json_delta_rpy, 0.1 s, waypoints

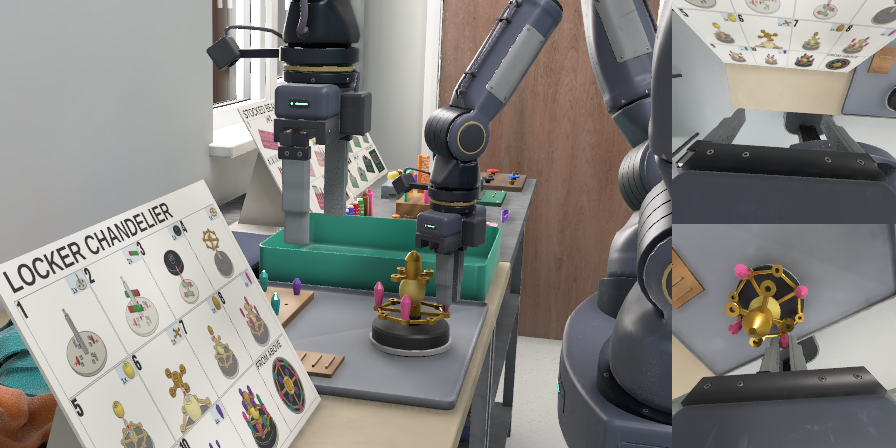R 339 -162 84, 0 0 -100, -38 -92 0, 12. L 400 280 281, 0 0 -100, 0 -100 0, 110. Base. Camera 167 1071 461, 26 -94 -22, -96 -27 2

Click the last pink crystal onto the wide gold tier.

{"right": {"position": {"x": -0.2, "y": 0.2, "z": -7.6}, "rotation": {"roll": 0.3, "pitch": 0.0, "yaw": 0.4}, "grip": 0.00}, "left": {"position": {"x": -0.1, "y": -0.5, "z": 0.2}, "rotation": {"roll": 0.0, "pitch": -0.1, "yaw": 0.0}}, "base": {"forward": -0.1, "left": -0.1, "turn_left": 0.0}}
